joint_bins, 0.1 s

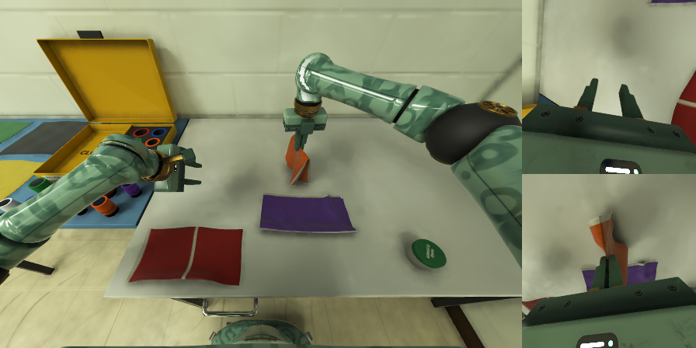R joints 99 18 -87 66 124 -113 81, 608 -122 940, 0 -1 -100, 5 -100 1, 4. L joints 48 51 -41 126 76 -91 -12, 514 191 914, 53 -30 -79, -83 0 -56, 39. Torso joints 268. Base. Head 0 49. Camera 174 0 1300, 66 0 -75, 0 -100 0

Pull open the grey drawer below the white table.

131 128 128 128 131 126 130 0 128 128 128 128 128 128 128 90 128 128 128 128 128 128
